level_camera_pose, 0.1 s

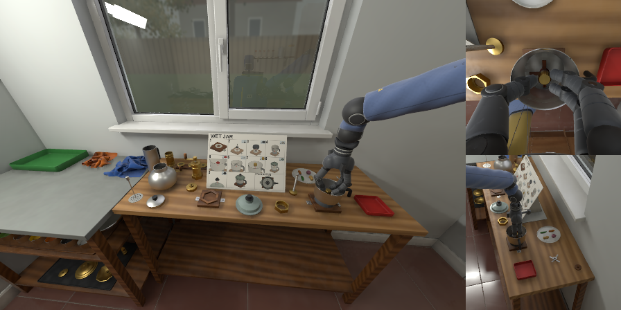R 432 477 539, 0 100 -1, 98 0 -17, 22, tips 0 -22 176, 15 21 177, -15 23 178. Base. Camera 577, 0 49 87, 100 0 0
R608619385500600499598500483022t500500500i500500500m500500500 B500500500

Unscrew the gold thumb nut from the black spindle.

R608619385500600499583500444025t500498500i500502500
